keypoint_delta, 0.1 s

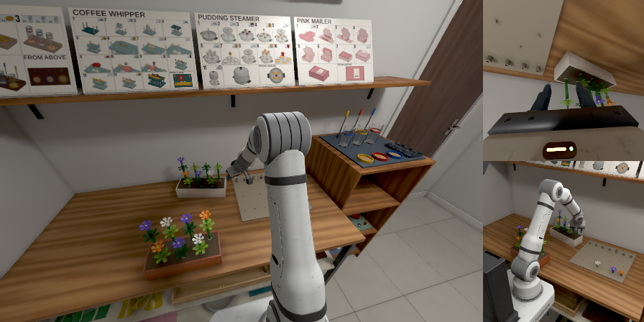R -48 563 679, -33 84 44, -80 0 -60, 49. Base. Camera 765, 0 56 83, 100 0 0

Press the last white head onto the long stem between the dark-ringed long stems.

R554517490501502496503502493 B500500500
